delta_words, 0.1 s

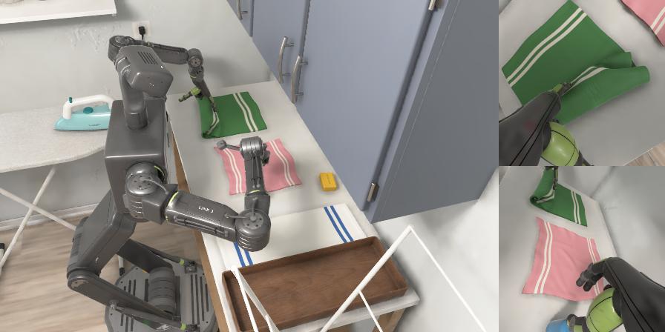R 48 1077 1126, 0 100 -1, 23 1 97, 45, tips 15 17 124, 23 76 125, 6 77 125, -10 40 66, -21 39 60. L -205 1152 1613, -52 84 -15, -81 -55 -21, 96, tips 11 16 121, 27 -144 96, 4 -154 101, -10 -40 66, -21 -39 59. Base. Camera 1228, 2 68 73, 100 -4 0

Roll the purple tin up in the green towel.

R near 2 tipaway 0 open 1t500500500i500500500m500500500l500500500 L left 11 up 37 near 6 tipaway 0i500500500m500500500l499500500 B500500500
